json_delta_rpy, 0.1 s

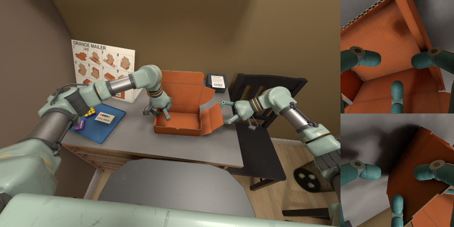R 509 -211 69, -1 73 -69, -1 69 73, 48, tips 0 -32 132, 28 16 133, -28 16 132. L 507 71 76, 1 -20 -98, -2 98 -20, 46, tips 0 29 130, 28 -16 133, -27 -16 133. Base. Head 5 52. Camera 96 6 614, 61 5 -79, 9 -100 0

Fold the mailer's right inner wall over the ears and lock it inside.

{"right": {"position": {"x": -0.3, "y": 14.4, "z": 3.6}, "rotation": {"roll": 1.0, "pitch": 0.1, "yaw": 0.0}}, "left": {"grip": 0.33}}
